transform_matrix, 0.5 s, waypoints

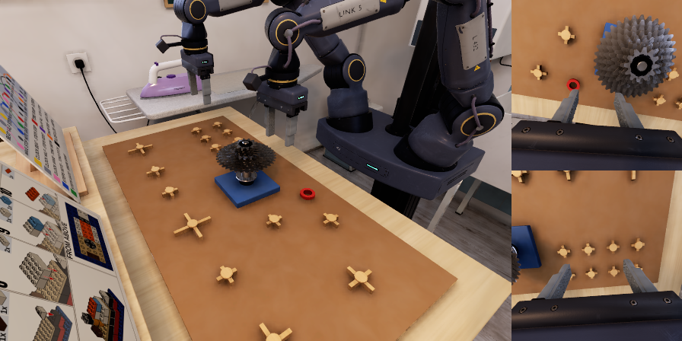R 555 -309 194, -1 -1 -100, 0 -100 1, 80. L 500 -1 177, -1 0 -100, 10 -100 -1, 54. Base. Camera 879 460 482, -46 -68 -56, -83 56 0
right matrix: 1.000 -0.004 -0.006 0.555 -0.004 -1.000 -0.015 -0.309 -0.006 0.015 -1.000 0.194; gripper: 0.080
left matrix: 0.995 0.097 -0.011 0.500 0.097 -0.995 0.005 -0.001 -0.010 -0.006 -1.000 0.177; gripper: 0.054
base: 0.000 0.000 0.000

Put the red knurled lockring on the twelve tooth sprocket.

right matrix: 1.000 -0.004 -0.006 0.556 -0.004 -1.000 -0.015 -0.309 -0.006 0.015 -1.000 0.193
left matrix: 1.000 0.012 -0.004 0.448 0.012 -1.000 0.008 0.059 -0.003 -0.008 -1.000 0.061
